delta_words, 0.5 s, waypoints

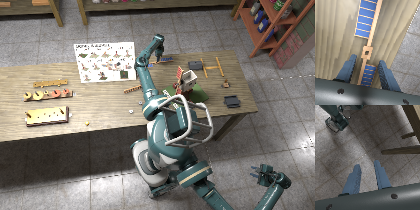R 647 1264 252, -20 90 39, 20 -35 91, 28. L 100 1403 1168, 0 100 0, -20 0 98, 46. Base. Camera 1472, 6 88 46, 100 -7 0

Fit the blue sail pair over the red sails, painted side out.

R right 0 L down 55 near 1 tipaway 0 B500500500
